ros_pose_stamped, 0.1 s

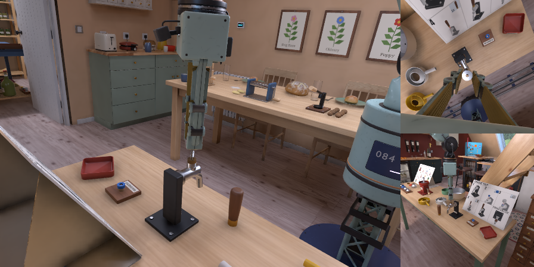R 829 -311 207, 0 0 -100, -61 -79 0, 33. Camera 1210 48 421, -69 -62 -37, -68 73 7
pose: {position: {x: 0.8289, y: -0.3114, z: 0.2069}, orientation: {x: 0.947, y: -0.322, z: 0.002, w: 0.001}}
gripper: {position: 0.0326}

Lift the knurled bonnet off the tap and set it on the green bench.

pose: {position: {x: 0.8206, y: -0.3251, z: 0.2219}, orientation: {x: 0.938, y: -0.347, z: -0.002, w: 0.001}}
gripper: {position: 0.0000}
